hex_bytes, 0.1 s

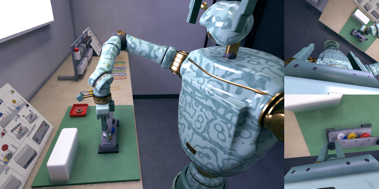R -141 482 595, -1 100 -1, -21 0 98, 23. L 142 37 383, -15 99 -8, -44 0 90, 110. Base. Camera 631, 2 48 88, 100 -4 0

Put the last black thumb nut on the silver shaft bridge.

7F2805803800800800E07800800800800800800000800800800
